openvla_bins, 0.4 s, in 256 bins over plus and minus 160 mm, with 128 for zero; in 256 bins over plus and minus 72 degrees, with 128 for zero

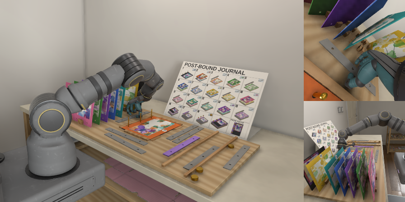R -86 76 1202, -5 96 28, -76 -22 61, 20, tips 14 17 90, 14 62 91, 5 37 62. Base. Camera 1254, 5 -96 -28

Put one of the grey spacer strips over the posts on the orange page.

128 130 128 128 128 128 54 128 130 128 128 126 129 128 128 128 128 128 128
